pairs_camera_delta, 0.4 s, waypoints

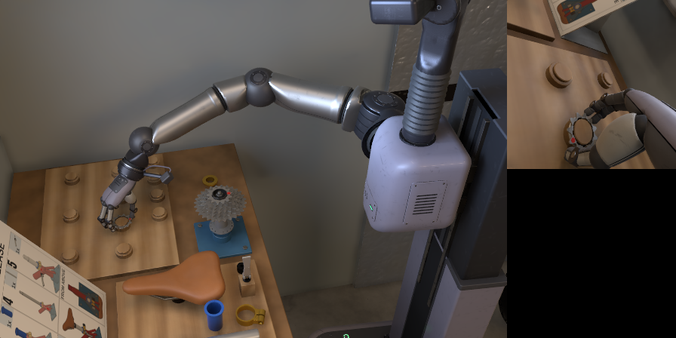R -312 121 1407, -1 76 64, -73 43 -52, 45, tips 13 11 104, 20 69 106, 5 68 105, -8 34 56. Base. Camera 1044, -1 -76 -65

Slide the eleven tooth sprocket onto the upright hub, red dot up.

position x=+0 y=-3 z=-3 grip=-5 thumb thumb_x=+0 thumb_y=+4 thumb_z=+0 index index_x=+0 index_y=-1 index_z=+0 middle middle_x=+0 middle_y=-1 middle_z=+0 ring ring_x=+0 ring_y=+0 ring_z=-2
